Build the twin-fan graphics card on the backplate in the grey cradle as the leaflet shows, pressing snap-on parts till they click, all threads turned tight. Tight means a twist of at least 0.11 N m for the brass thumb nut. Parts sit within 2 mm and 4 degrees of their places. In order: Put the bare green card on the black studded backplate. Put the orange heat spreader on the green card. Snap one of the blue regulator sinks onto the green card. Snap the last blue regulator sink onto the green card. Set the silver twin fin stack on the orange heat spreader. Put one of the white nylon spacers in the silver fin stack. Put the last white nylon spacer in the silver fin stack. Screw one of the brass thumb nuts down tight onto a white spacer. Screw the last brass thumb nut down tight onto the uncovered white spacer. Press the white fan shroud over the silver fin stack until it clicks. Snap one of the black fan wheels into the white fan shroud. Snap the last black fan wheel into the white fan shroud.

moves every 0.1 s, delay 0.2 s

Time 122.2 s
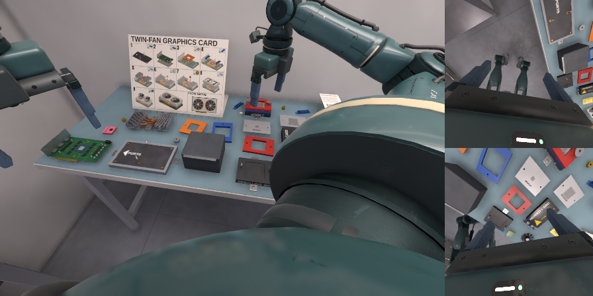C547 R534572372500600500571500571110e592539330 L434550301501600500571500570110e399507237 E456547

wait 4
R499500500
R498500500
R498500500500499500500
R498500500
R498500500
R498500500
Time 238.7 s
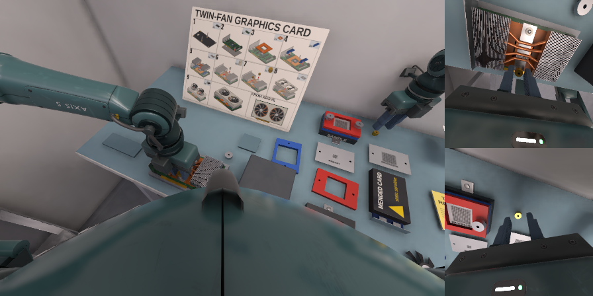C554 R630608349498600502599502510032e626545274 L473606305500600499595499469022e402528302 E500554

L500500500499445500500
L500500500500445500500
L500500500500445500500
L500500500500445500500e500503500
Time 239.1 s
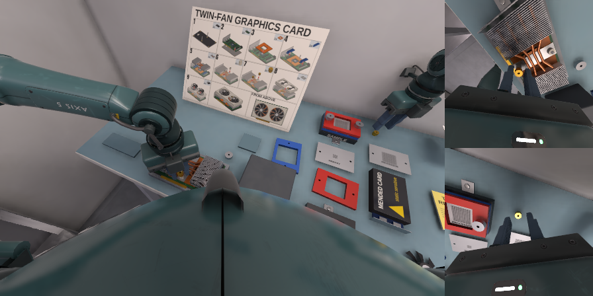C554 R630608349498600502599502510032e626545274 L473606305501600499589500545022e401530302 E500554

L500500500500445500500
L500500500500445500500
L500500500500445500500
L500500501500445500500e500503500
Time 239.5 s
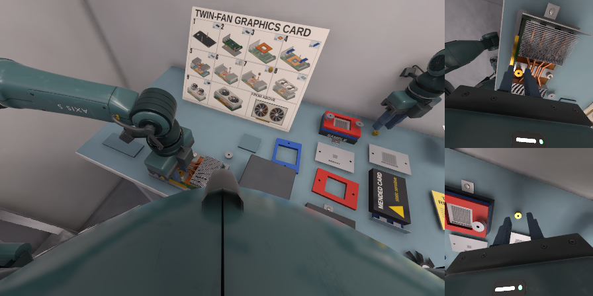C554 R630608349498600502599502510032e626545274 L473606305500600499531500595022e401532302 E500554

L500500500500445500500
L500500500500445500500
L500501500500444500500e498503500
L500500500500444499500
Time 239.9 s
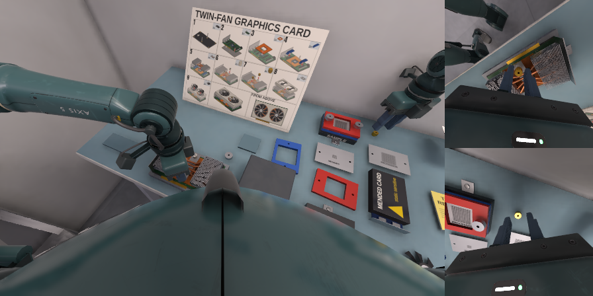C554 R630609349498600502599502510032e626545274 L473607305500600499455501589022e401534302 E500554

L500500500500445500500
L500500500499445500500
L500500500499445500500
L500500500500445500500e498504499
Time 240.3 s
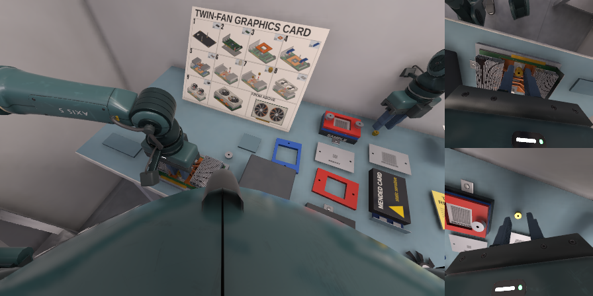C554 R630608349498600502599502510032e626545274 L473606305500600499405501530022e400535301 E500554

L500500500500445500500
L501500500500445500500
L500500500500445500500e499504499
L500500500500445500500
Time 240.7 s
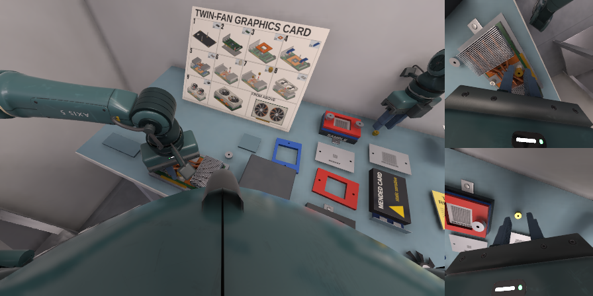C554 R630608349498600502599502510032e626545274 L473606305501600499411500454022e399538301 E500554

L500500500500449500500
L500500500499467500500
L500500500499486500500
hold
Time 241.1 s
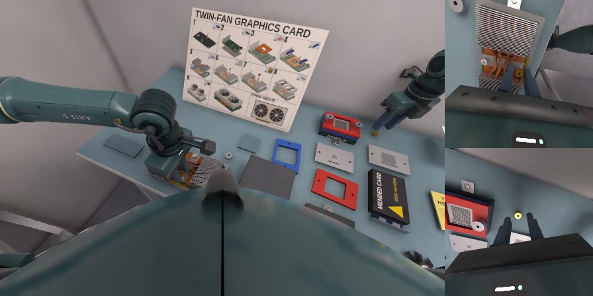C554 R630609349498600502599502510032e626545274 L473607305501600499467500405022e399541301 E500554

L500500500500500500488
hold
hold
hold
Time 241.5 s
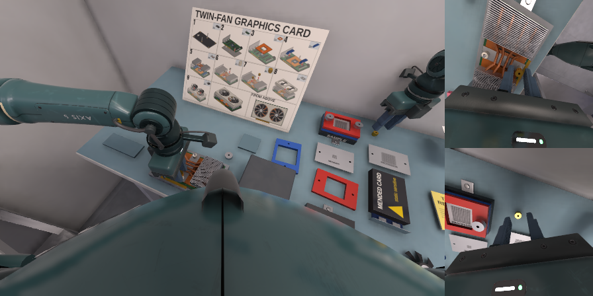C554 R630609349498600502599502510032e626545274 L473607305501600499479499402021e399541301 E500554

L500500501501504500500
L500500500501522500495e500495501
L500500500501542500504
L500500501500553500500
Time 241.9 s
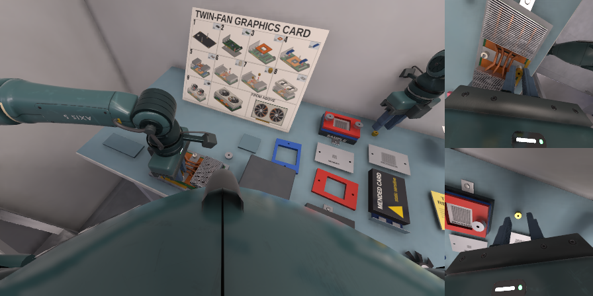C554 R630609349498600502599502510032e626545274 L473607305501600499477499403015e399541301 E500554

L500500501500555500500e500494501
L500500501501555500500
L500500501501555500500
L500500501501555500500e500494501
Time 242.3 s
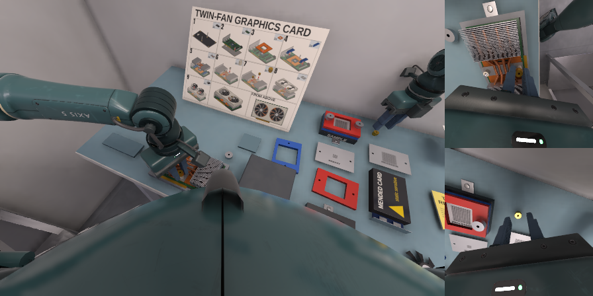C554 R630608349498600502599502510032e626545274 L473606305501600498422499438015e399539301 E500554

L500500501501556500500
L500500501501556500500
L500500501500555500500e500494501
L501500501500555500500
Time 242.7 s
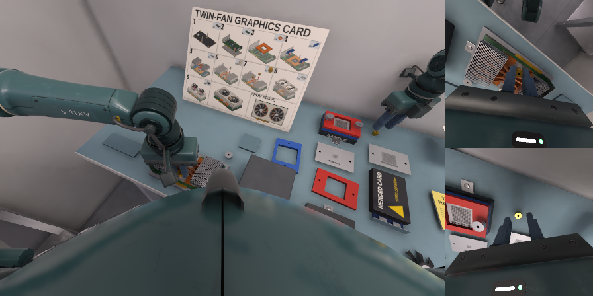C554 R630608349498600502599502510032e626545274 L473606305500600499401500512015e400536302 E500554

L501500501500555499500
L501500501501556499500e500494500
L501500501501555499500
L501500501501555500500
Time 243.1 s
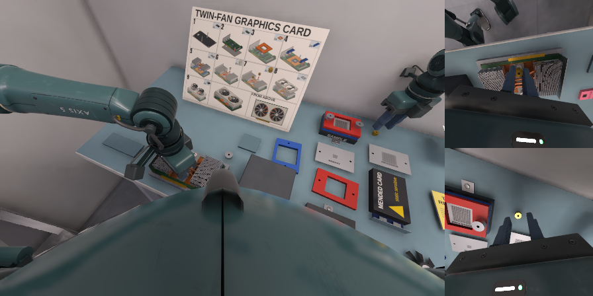C554 R630608349498600502599502510032e626545274 L473606305500600499438501578015e400534302 E500554

L501500501500555500500
L501500500500555500500e501494501
L501500500500555499500
L501500500500556499500
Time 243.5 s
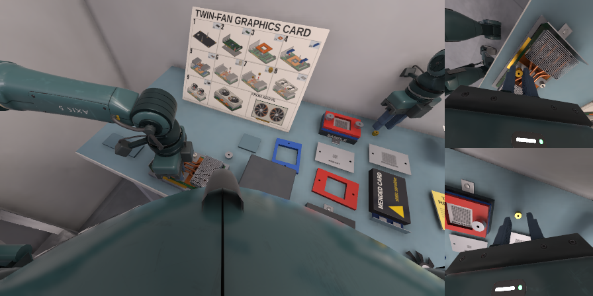C554 R630608349498600502599502510032e626545274 L473606305500600499512501599015e401533302 E500554

L501500500500555500500
L501500500501555500500e502495501
L501500500500555500500
L500500500500556500500
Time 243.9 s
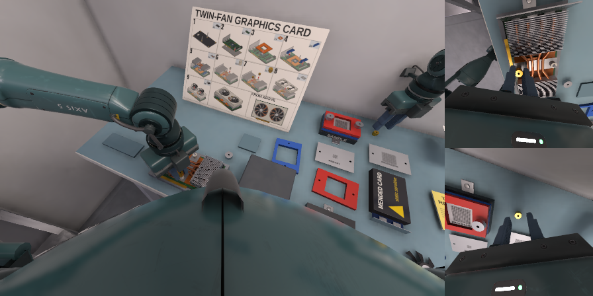C554 R630608349498600502599502510032e626545274 L473606305500600499578500562015e401531302 E500554

L500500500500555499500e502494500
L500500500500555499500
L500500500500555500500
L500500500500556500500
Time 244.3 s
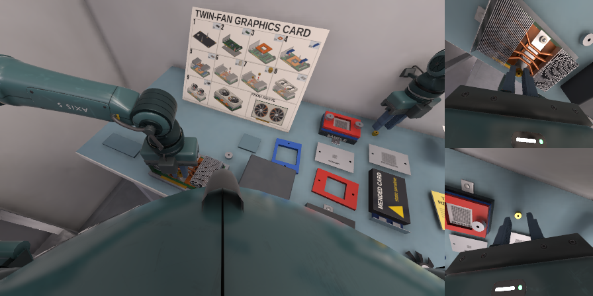C554 R630609349498600502599502510032e626545274 L473607305501600499599499488015e402529302 E500554

L500500500500553500500
L500500500501540500500
L500500500501528500500
L500500500500520500500
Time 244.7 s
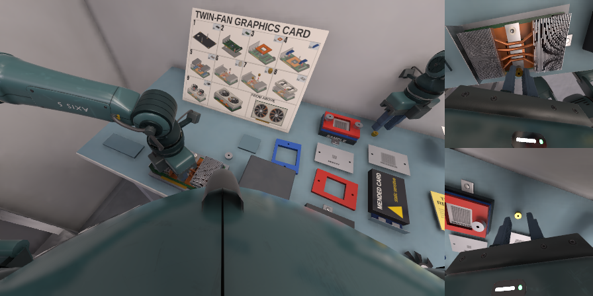C554 R630609349498600502599502510032e626545274 L473607305501600499563499422015e402528303 E500554

L500500500500518500500
L500500500500518500500
L500500500500517500500e501496500
L500500500500511500500
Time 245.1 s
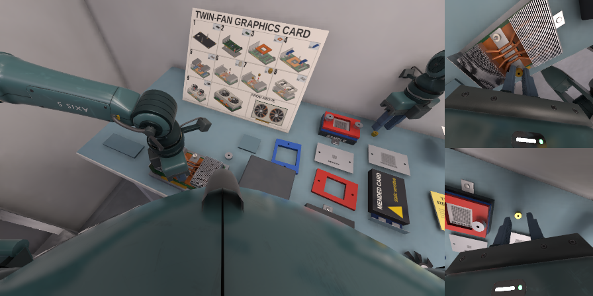C554 R630609349498600502599502510032e626545274 L473607305501600499533499406015e402528303 E500554

hold
hold
hold
L500500500500500500510
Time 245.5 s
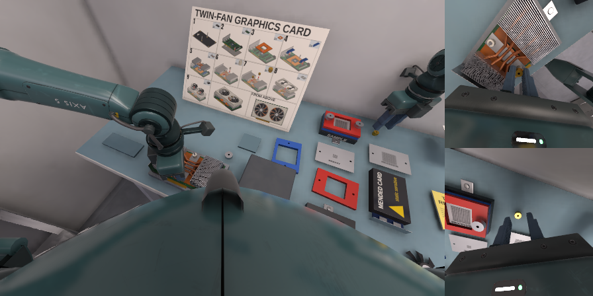C554 R630608349498600502599502510032e626545274 L473606305501600499517499401015e402526303 E500554

L500500500500500500507
hold
hold
L500500500500496500500
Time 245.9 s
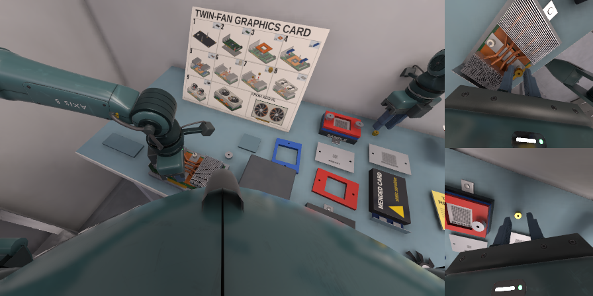C554 R630608349498600502599502510032e626545274 L473606305501600499517499401022e402526303 E500554

L500500500500478500500
L500500500500458500500
L500500500500448500500
L500500500500445500500e500502500
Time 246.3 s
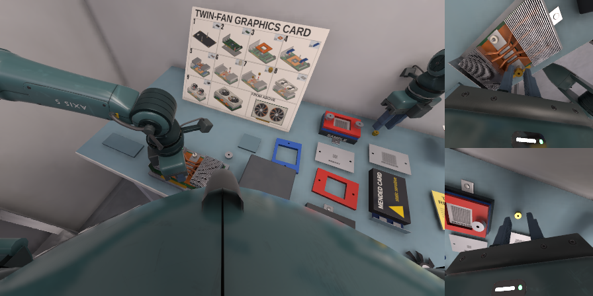C554 R630608349498600502599502510032e626545274 L473606305501600499537499407022e402526303 E500554

L500501500499444500500
L500500500499445500500
L500500500500445500500
L500500500500445500500e500501500
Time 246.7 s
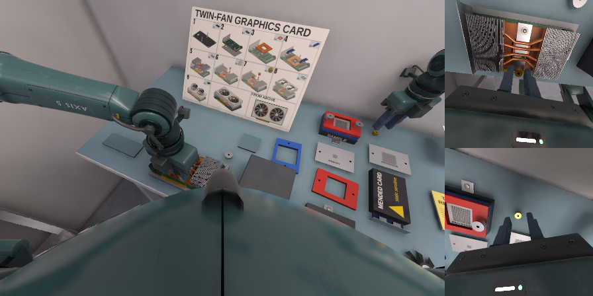C554 R630608349498600502599502510032e626545274 L473606305501600499591499460022e402528303 E500554

L500500500500445500500
L500500500500444500500
L500500500500445500500
L500500500499445500500e497503499
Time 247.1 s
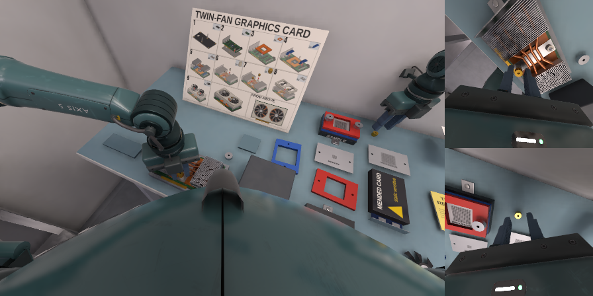C554 R630609349498600502599502510032e626545274 L473607305501600499593500536022e402530302 E500554

L500500500499445500500
L500500500500445500500
L500500500500445500500
L500500500500445500500e498504499
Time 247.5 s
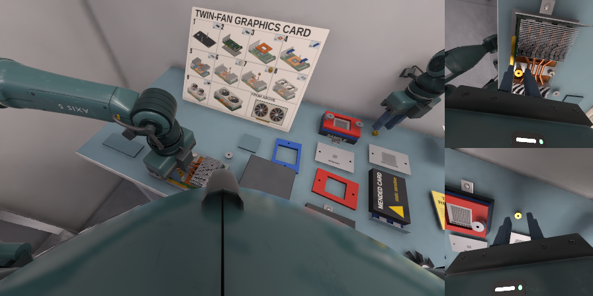C554 R630608349498600502599502510032e626545274 L473606305501600499540501592022e401531302 E500554

L500500501500445500500
L500500500500445500500
L500500500500445500500e499502500
L500500499500445500500
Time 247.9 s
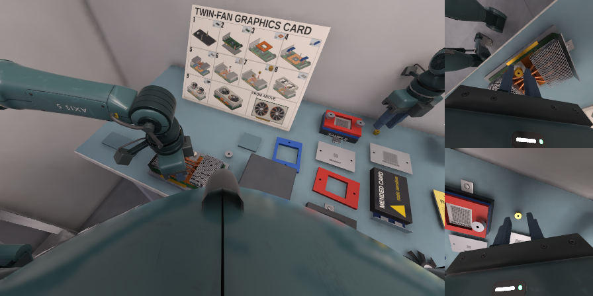C554 R630607349498600502599502510032e626545274 L473605305501600499464501593022e400532302 E500554

L500500500500445500500
L500500500499445500500
L500500500499445500500e498505499
L500500500500445500500
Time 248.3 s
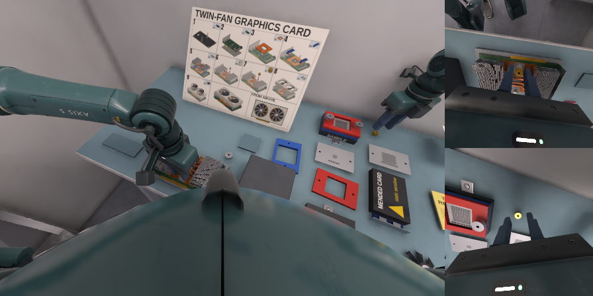C554 R630608349498600502599502510032e626545274 L473606305501600499409501540022e400535302 E500554

L500500500500445500500e501502500
L500501500500444500500
L500500500499444500500
L500500500499445500500
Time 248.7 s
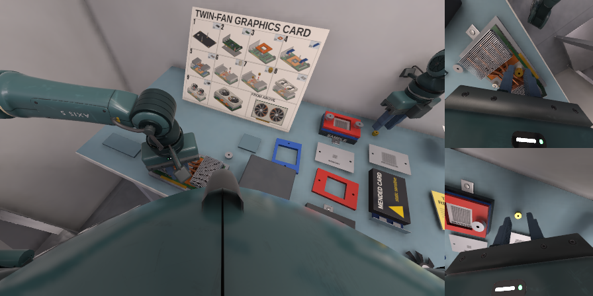C554 R630608349498600502599502510032e626545274 L473606305501600499407501464022e400537301 E500554

L500500500500445500500
L500500500500448500500e499503499
L500500500500466500500
hold
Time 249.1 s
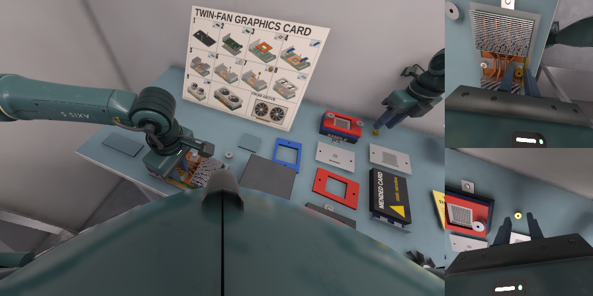C554 R630608349498600502599502510032e626545274 L473606305501600499459500409022e399539301 E500554

hold
L500500500500500500487
hold
hold
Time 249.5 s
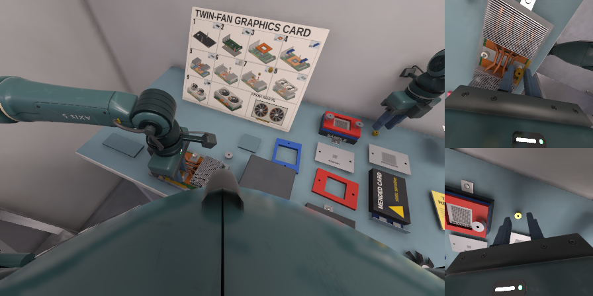C554 R630608349498600502599502510032e626545274 L473607305501600499479499402022e399540301 E500554

hold
L500500500500504500500
L500500500500522500500
L500500500500542500500
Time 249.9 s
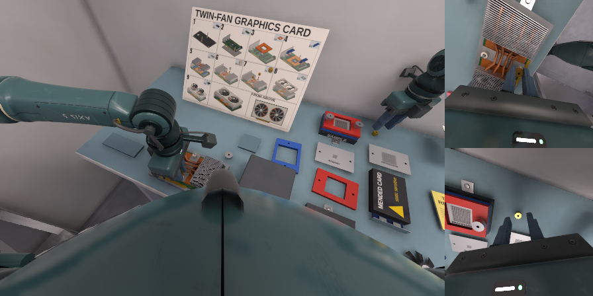C554 R630608349498600502599502510032e626545274 L473607305501600499479499402015e399540301 E500554

L500500500500553500500
L500500500500555500500e500493501
L500500500500555500500
L500500500501555500500
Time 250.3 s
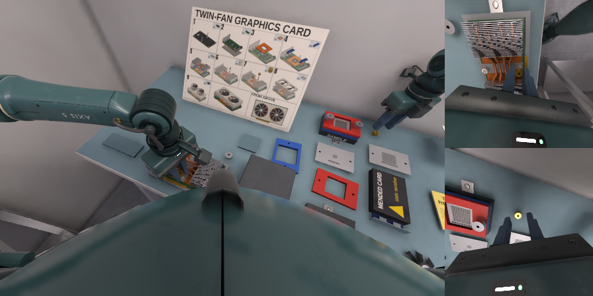C554 R630608349498600502599502510032e626545274 L473607305501600499428500430015e399539301 E500554

L500500500501556500500
L500500500501556500500e500493501
L500500500500555500500
L500500500500555500500
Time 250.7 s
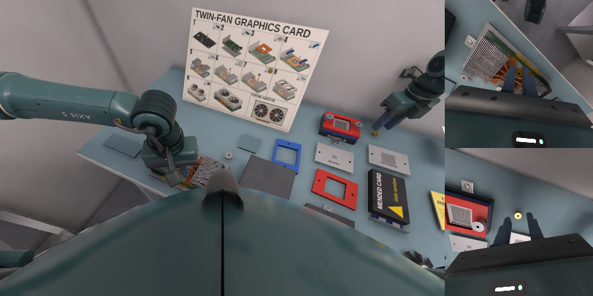C554 R630609349498600502599502510032e626545274 L473607305501600499400501501015e400538301 E500554

L500500500500556500500
L500500500500556500500e501494502
L500500500500556500500
L500500500500555499500
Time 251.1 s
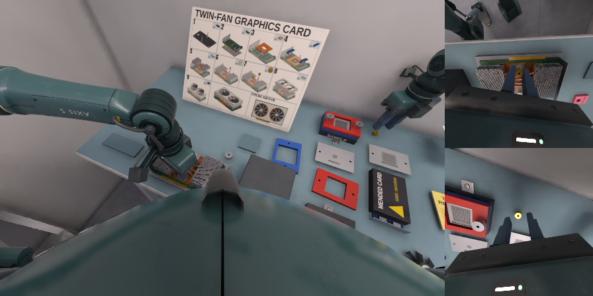C554 R630608349498600502599502510032e626545274 L473607305500600499430501572015e400535302 E500554

L500500500500555499500e501494500
L500500500501555500500
L500500500501555500500
L500500500500556500500
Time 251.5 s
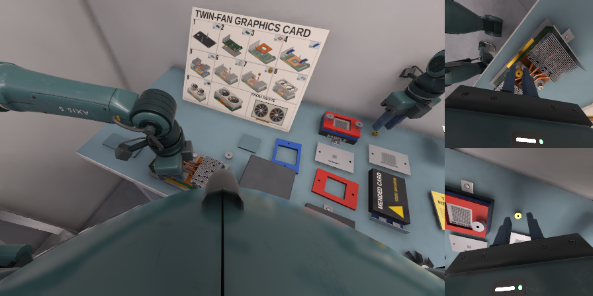C554 R630608349498600502599502510032e626545274 L473607305501600499501501600015e400533302 E500554

L500500500500556500500
L500500500500556500500e502494501
L500500500500555500500
L500500500500553499500
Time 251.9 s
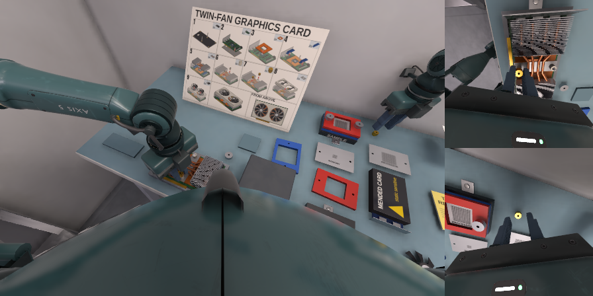C554 R630608349498600502599502510032e626545274 L473607305500600499572500569015e401531302 E500554

L500500500500541499500
L500500500500500500500
hold
hold
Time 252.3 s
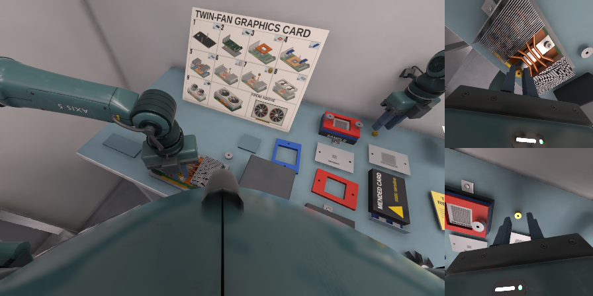C554 R630609349498600502599502510032e626545274 L473607305501600499599499514015e401530302 E500554

hold
hold
L500500500500502500500
L500500500500515500500
L500500500500529500500
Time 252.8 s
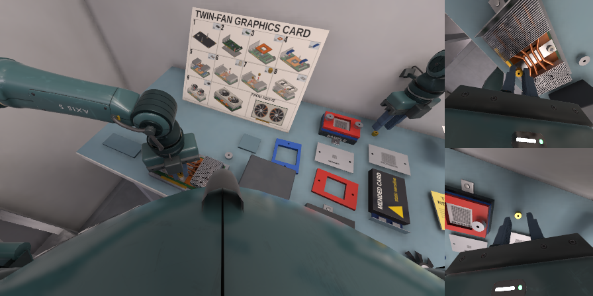C554 R630609349498600502599502510032e626545274 L473607305501600499596500528015e401531302 E500554

L500500500500534500500e502495501
L500500500500532500500
L500500500500523500500
L500500500500513500500
